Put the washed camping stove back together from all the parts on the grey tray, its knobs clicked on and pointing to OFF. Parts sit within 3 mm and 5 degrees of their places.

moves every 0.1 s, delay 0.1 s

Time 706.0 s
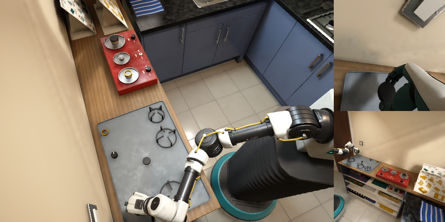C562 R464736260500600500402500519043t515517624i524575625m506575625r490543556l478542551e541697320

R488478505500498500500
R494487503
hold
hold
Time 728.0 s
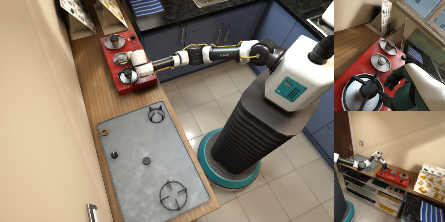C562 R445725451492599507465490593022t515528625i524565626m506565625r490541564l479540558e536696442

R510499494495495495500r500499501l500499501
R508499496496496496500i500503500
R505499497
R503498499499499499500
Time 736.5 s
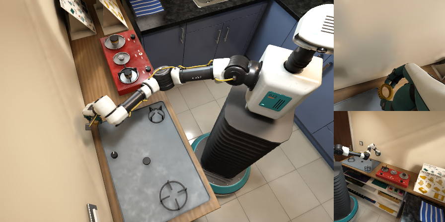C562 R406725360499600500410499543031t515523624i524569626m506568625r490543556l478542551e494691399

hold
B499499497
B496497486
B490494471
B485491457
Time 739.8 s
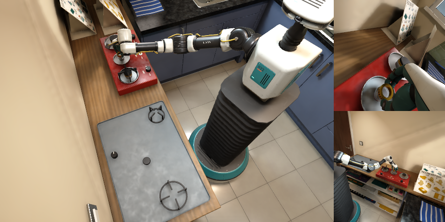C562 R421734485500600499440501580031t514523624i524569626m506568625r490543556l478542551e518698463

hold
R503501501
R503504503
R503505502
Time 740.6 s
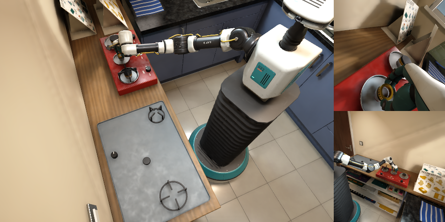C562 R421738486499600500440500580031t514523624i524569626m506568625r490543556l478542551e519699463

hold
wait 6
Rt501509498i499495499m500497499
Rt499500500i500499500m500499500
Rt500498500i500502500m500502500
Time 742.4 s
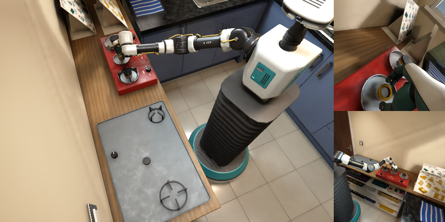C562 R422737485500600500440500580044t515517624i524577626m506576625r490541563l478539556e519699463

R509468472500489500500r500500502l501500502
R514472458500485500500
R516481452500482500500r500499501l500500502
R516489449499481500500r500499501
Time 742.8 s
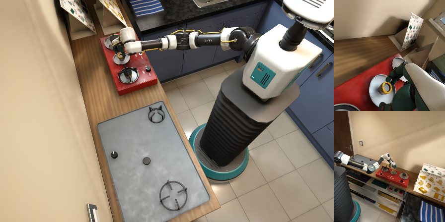C562 R425726473499600501427499569049t515515624i524578626m506579625r490541565l479539558e522697470

R515494449499481499500l500500501
R515496449500480499500
R515497449500480500500
R515496449499481500500
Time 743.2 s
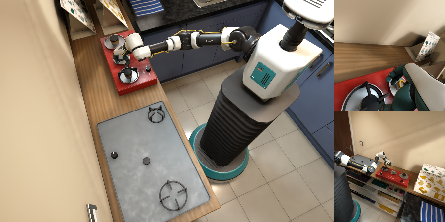C562 R431724452499600501411499545049t515515624i524578626m506579625r490540566l479539559e525699473

R515497449499481500500
R514499449500481500500
R514502449500481500500
R515505449500481499500
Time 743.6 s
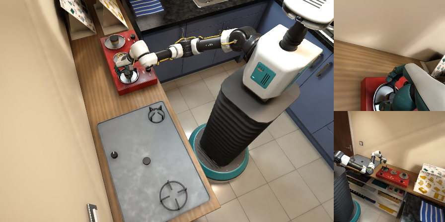C562 R437723430499600500402499519049t515515624i524578626m506579625r490540566l479539559e526707466

R515507450500480499500
R514508450500481500500
R514509450500481501500
R515509450499481500500
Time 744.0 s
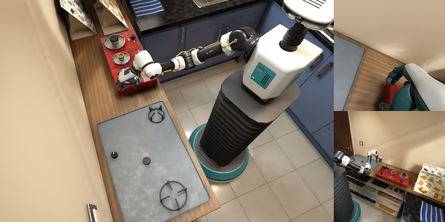C562 R443727409499600500400499491049t515515624i524578626m506579625r490540566l479539559e527717451

R515509450499481500500
R515509450500481500500
R515510450500481500500
R515510449500481500500
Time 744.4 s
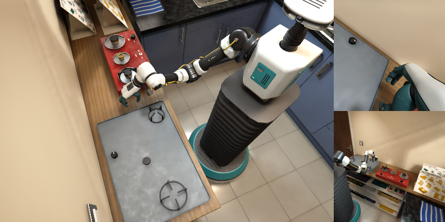C562 R449732388500600500407500463049t515515624i524578626m506579625r490540566l479539559e531723434

R515510450500481500500
R516510450500481500500
R515510450500481500500
R515511451500481500500
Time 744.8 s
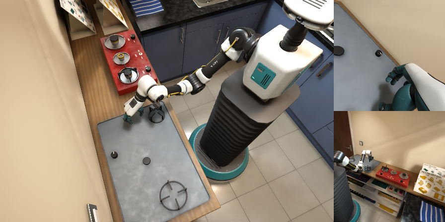C562 R455737366500600500421500439049t515515624i524578626m506579625r490540566l479539559e535726416

R515511451499481500500
R516511450499481500500
R515511450500481501500
R515511450500481501500
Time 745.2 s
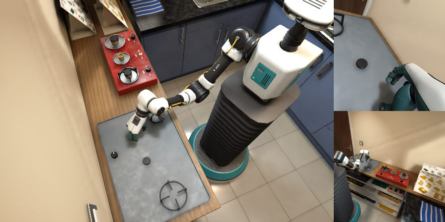C562 R461742345500600500441500419049t515515624i524578626m506579625r490540566l479539559e539723402

R516512450499481500500
R515511453499482500500
R513511458500484500500
R510511469500488500500
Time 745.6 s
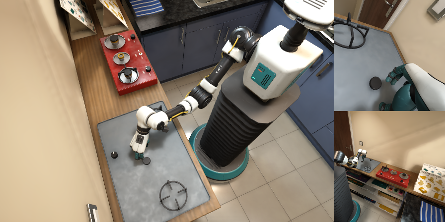C562 R467748325500600500465500406049t515515624i524578626m506579625r490540566l479539559e540717389

R507511481499493500500
R504508492499497501500
R502503498
R502500500
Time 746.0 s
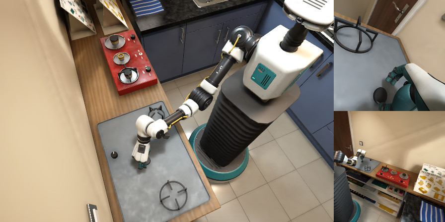C562 R469753318499600500474500403049t515515624i524578626m506579625r490540566l479539559e539713384

hold
hold
R501505501
R501511501
R501514502
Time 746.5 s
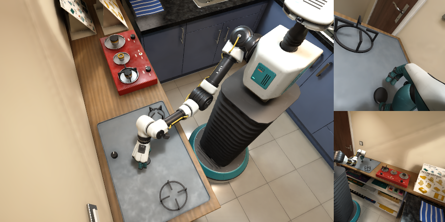C562 R469754318499600500474499403049t515515624i524578626m506579625r490540566l479539559e540713384

R501512501
R501509500
R502506500
hold
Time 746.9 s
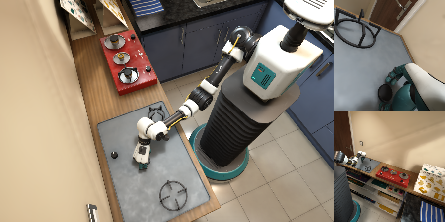C562 R469760318500600500474499403049t515515624i524578626m506579625r490540566l479539559e540714385

hold
R501498500
Rt500505500i500494500m500495500
hold
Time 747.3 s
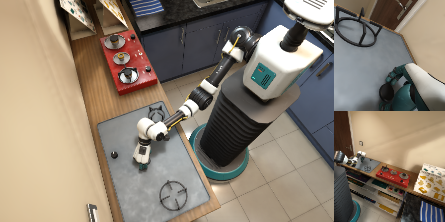C562 R469761318499600500474499403049t515515624i524578626m506579625r490540566l479539559e540714385

Rt500505500i500494500m500495500
Rt500504500i500494500m500495500
Rt500504500i500494500m500495500
Rt500499500i500499500m500495500
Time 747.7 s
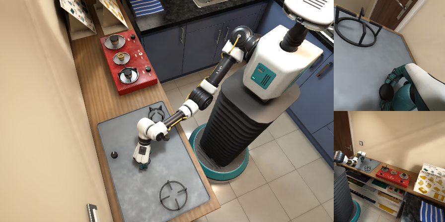C562 R469761318499600500474499403037t515520625i524571626m506572625r490540566l479539559e540714385

Rt501503499i499497499m500499499
Rt501511498i499494498m500497499r500500498l500500499
Rt501518497i499491498m500495498r500500497l501500497
Rt501517497
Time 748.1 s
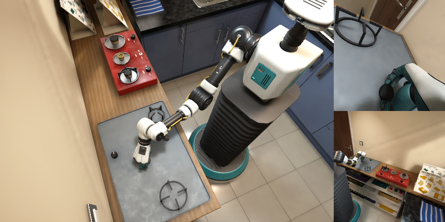C562 R469761318499600500474499403035t515520624i524570625m506571625r490540565l479539559e540714385

Ri499491498m500494498r500500497l501501497
Ri499490498m500493498r500500497
Rt502516497r500500497l500500498
Rr500500497l500500498
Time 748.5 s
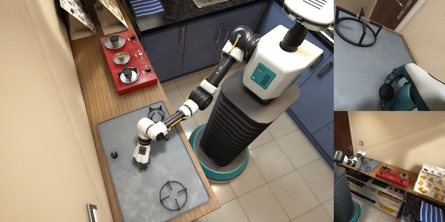C562 R469761318499600500474499403034t514521624i524570626m506570625r490540561l479540555e540714385

Rt502517496l500500498
Rr500501497l500501498
Rt502518496m500493498l500501498
R501499500
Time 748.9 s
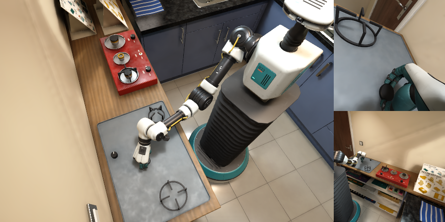C562 R469761318499600500474499403034t514521624i524570626m506570625r491541558l479540553e540714385

Ri498489497r499501499l500501499
hold
hold
R501487502r500502499
R499476507501502500500
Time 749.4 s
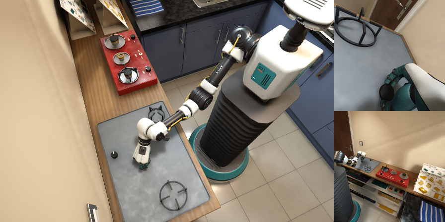C562 R469760318500600500474500403034t514521624i524569626m506570625r490542557l478541551e540714385

R494472523500509500500
R491476540500515499500
R488479551500517500500
R487481552500518500500
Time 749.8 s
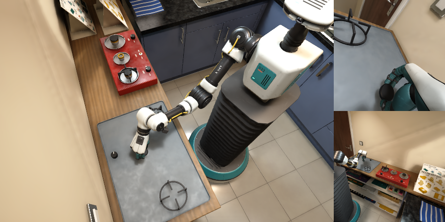C562 R465750330500600500460500408034t514521624i524569626m506570625r490543556l478541551e540718390

R486482552500518500500
R486482551500518500500
R487482550501518500500
R487482550501519500500
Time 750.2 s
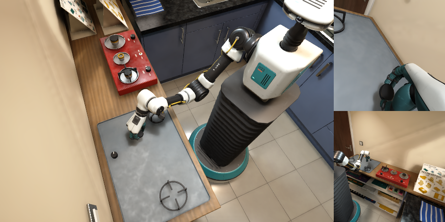C562 R459743352499600499437499422034t514521624i524569626m506570625r490543556l478541551e539724404

R487482551500519500500
R487482552500518500500
R487483552500518499500
R487483552500518500500
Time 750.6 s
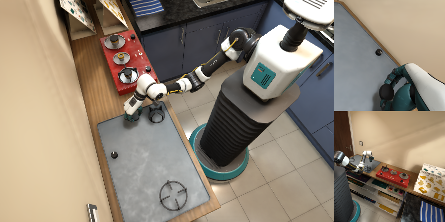C562 R453736374499600500419499442034t514521624i524569626m506570625r490543556l478541551e535726420

R487483551501518500500
R487483552501519500500
R487484551500519500500
R487484551500518500500
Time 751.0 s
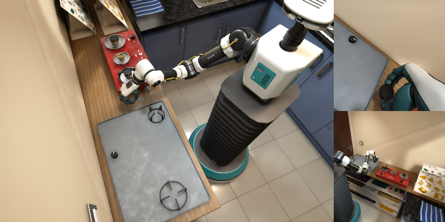C562 R446730397500600500406500466034t514521624i524569626m506570625r490543556l478541551e530722439

R487484552500518500500
R486485552501519500500
R486486552501519500500t503518496
R487489552500519500500
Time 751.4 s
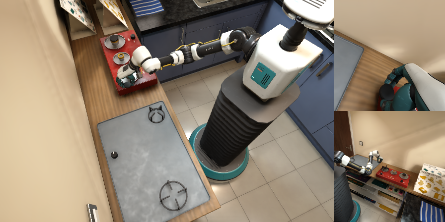C562 R440725419500600500400500493034t514521624i524569626m506570625r490543556l478541551e526712458

R487492553500519501500
R486497554500519500500
R486500552500519500500
R486500553501519500500
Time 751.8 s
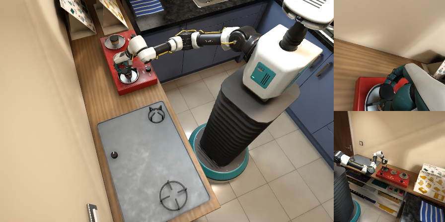C562 R434723442500600499402500521034t515521624i524569626m506570625r490543556l478541551e526700474

R487500552501519500500
R486501553501519501500
R486504552500519501500
R487506551500518500500
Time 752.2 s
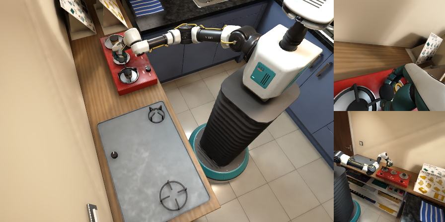C562 R427724465500600500412500547034t515521624i524569626m506570625r490543556l478541551e526693479

R489509546501516500500
R491511538501514500500
R494513524501510500500
R498512512501505500500
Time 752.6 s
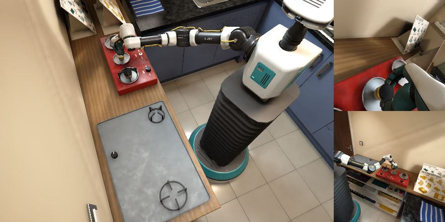C562 R422729483500600499425500566034t515521624i524569626m506570625r490543556l478541551e522694473

R501507503
hold
hold
R502498499500500501500
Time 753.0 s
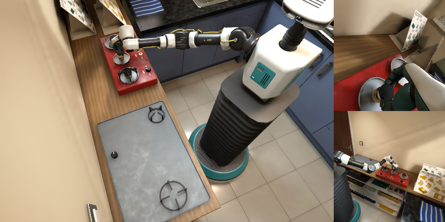C562 R421732485500600500427500568034t515521624i524569626m506570625r490543556l478541551e521695470

hold
hold
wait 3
R502497498
hold
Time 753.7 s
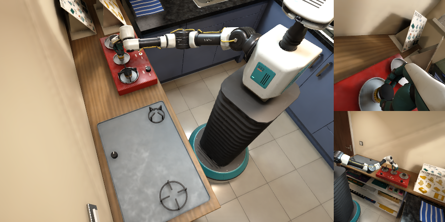C562 R421732485500600500427500568034t515521624i524569626m506570625r490543556l478541551e521696470

hold
hold
R502503500
R502507501
R502507501
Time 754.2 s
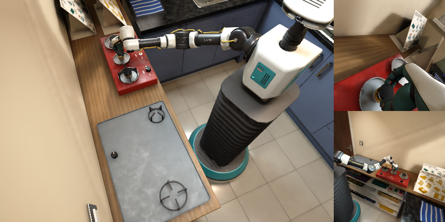C562 R421733485500600500427500568034t515521624i524569626m506570625r490543556l478541551e521696470

R502504500
R502503499
R502503499
R502502499
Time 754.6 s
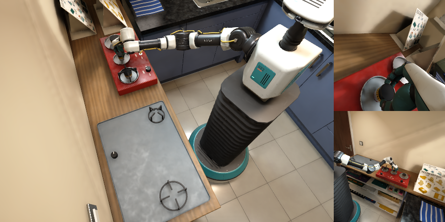C562 R421736485500600500427500568034t515521624i524569626m506570625r490543556l478541551e521697470

R502502499
hold
hold
hold
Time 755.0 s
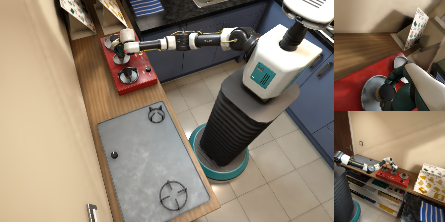C562 R421737485500600500427500568034t515521624i524570626m506570625r490543556l478541551e521698469

Rt500509498i499495499m500496499
Rt500501500i500499500m500499500
Rt500498500i500502500m500502500
Rt500496500i500504500m500504500
Rt500495500i500508500m500507500r500499502l500499502
Rt500496500r500500504l500499504
Rt500499500i500503500m500503500r500499504l500499503
Rr500497504l501499505
